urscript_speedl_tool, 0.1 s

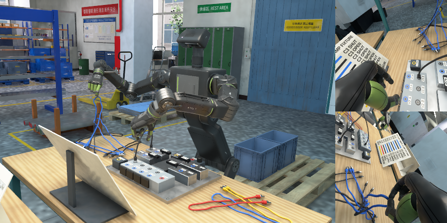R -404 333 1751, -13 97 -21, 13 -19 -97, 0, tips 17 38 107, 19 52 109, 7 45 62, -10 43 56, -22 42 51. L -92 394 1205, 5 96 29, 98 0 -18, 15, tips 15 -26 124, 15 -68 125, 6 -43 74, -10 -40 66, -21 -39 60. Base. Camera 612, 1 23 97, 100 -3 0

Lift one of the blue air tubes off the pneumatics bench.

speedl(in_tool([-0.046, 0.109, -0.185, -0.30, -0.15, -0.19]), a=5) # right
rq_move(254) # right
set_thumb([0.000, 0.000, 0.000]) # right
set_index([0.000, 0.000, 0.000]) # right
set_middle([0.000, 0.000, 0.000]) # right
set_ring([0.000, 0.000, 0.000]) # right
set_little([0.000, 0.000, 0.000]) # right
speedl(in_tool([0.000, 0.000, 0.000, 0.00, 0.00, 0.00]), a=5) # left
rq_move(216) # left
set_thumb([0.000, 0.000, 0.000]) # left
set_index([0.000, 0.000, 0.000]) # left
set_middle([0.000, 0.000, 0.000]) # left
set_ring([0.000, 0.000, 0.000]) # left
set_little([0.000, 0.000, 0.000]) # left
set_base([0.000, 0.000, 0.00])
